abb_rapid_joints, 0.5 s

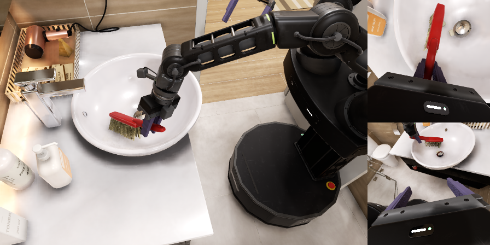R joints 32 -35 2 147 33 47 94, 358 -237 1017, 54 41 -74, 55 -83 -6, 110. L joints -39 68 -42 59 11 49 134, 717 36 874, 35 9 -93, -80 -49 -34, 22. Torso joints 522. Camera 708 469 1535, -13 -55 -82, -98 20 2
T_ROB_R: MoveAbsJ [31.8,-34.6,1.9,146.6,32.9,47.2,93.5], vmax, fine, tool0;
T_ROB_R: g_MoveTo 110.0;
T_ROB_L: MoveAbsJ [-38.6,68.2,-42.4,58.5,10.9,49.3,133.9], vmax, fine, tool0;
T_ROB_L: g_MoveTo 21.7;
Set_torso [522.5];

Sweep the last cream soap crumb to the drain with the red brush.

T_ROB_R: MoveAbsJ [31.8,-34.6,1.9,146.5,32.9,47.2,93.5], vmax, fine, tool0;
T_ROB_L: MoveAbsJ [-36.8,66.9,-38.5,59.1,13.7,52.5,132.0], vmax, fine, tool0;
T_ROB_L: g_MoveTo 0.0;
